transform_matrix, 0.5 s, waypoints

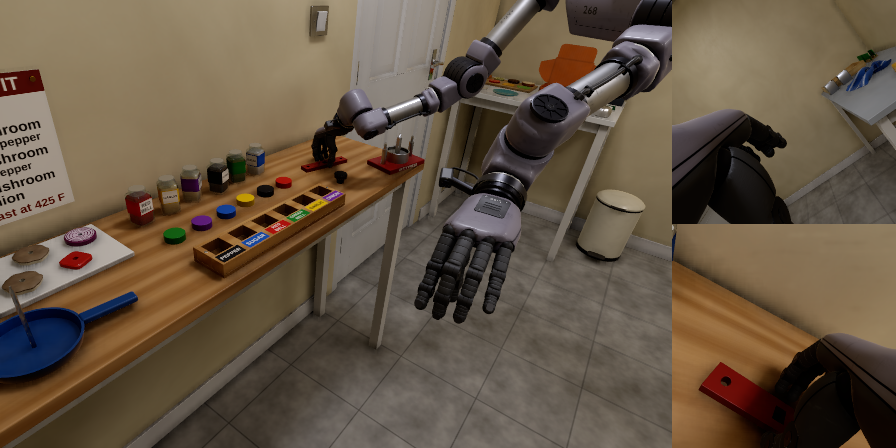R 564 -438 879, 0 0 -100, 17 -99 0, 40, tips 15 20 124, 23 74 125, 5 75 125, -13 75 122, -34 75 110. L 807 376 1060, 40 28 -88, -76 -44 -48, 96, tips 15 12 123, 26 -105 124, 5 -106 125, -16 -106 122, -40 -102 103. Base. Camera 1117 652 1383, -42 -75 -51, -89 45 8
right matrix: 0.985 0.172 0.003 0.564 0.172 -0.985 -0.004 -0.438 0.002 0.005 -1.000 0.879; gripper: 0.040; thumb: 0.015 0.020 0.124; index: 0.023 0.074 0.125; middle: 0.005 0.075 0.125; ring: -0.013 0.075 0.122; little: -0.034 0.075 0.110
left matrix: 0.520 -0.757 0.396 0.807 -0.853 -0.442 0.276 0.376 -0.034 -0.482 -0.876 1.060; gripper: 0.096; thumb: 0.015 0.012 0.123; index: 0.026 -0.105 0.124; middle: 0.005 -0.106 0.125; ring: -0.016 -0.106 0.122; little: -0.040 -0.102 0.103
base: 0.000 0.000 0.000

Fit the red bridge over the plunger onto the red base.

right matrix: 0.985 0.172 0.005 0.564 0.172 -0.985 -0.005 -0.438 0.004 0.005 -1.000 0.876; gripper: 0.013; thumb: 0.015 0.031 0.123; index: 0.022 0.065 0.124; middle: 0.005 0.067 0.125; ring: -0.012 0.065 0.122; little: -0.031 0.063 0.110
left matrix: 0.520 -0.757 0.396 0.807 -0.854 -0.442 0.276 0.375 -0.033 -0.482 -0.876 1.060
